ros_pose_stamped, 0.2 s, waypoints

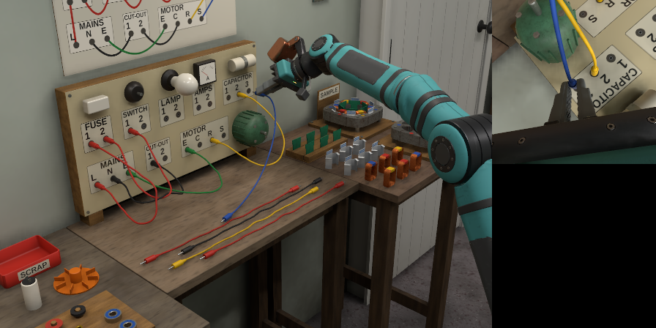R 856 -665 213, 85 -4 -53, 35 79 50, 10. Base. Camera 294 852 723, 34 -84 -41, -93 -37 -3
pose: {position: {x: 0.8564, y: -0.6650, z: 0.2130}, orientation: {x: 0.289, y: 0.825, z: 0.138, w: 0.465}}
gripper: {position: 0.0102}
base: {forward: 0.0000, left: 0.0000, turn_left: 0.000}

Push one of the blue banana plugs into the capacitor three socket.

pose: {position: {x: 0.8587, y: -0.6649, z: 0.2131}, orientation: {x: 0.286, y: 0.825, z: 0.140, w: 0.467}}
gripper: {position: 0.0001}
